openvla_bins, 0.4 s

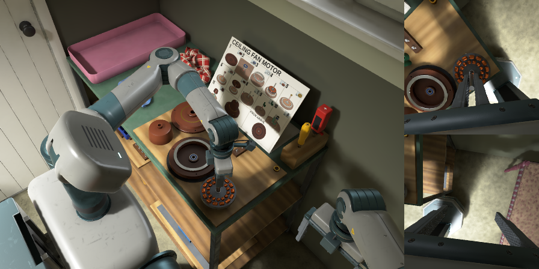R 299 305 830, 0 64 77, 62 60 -51, 128. L 56 156 1116, -1 64 77, 14 76 -64, 13. Base. Camera 1075, 0 -64 -76

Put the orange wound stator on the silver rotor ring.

128 128 128 128 128 128 255 101 78 146 128 128 128 0 128 128 128
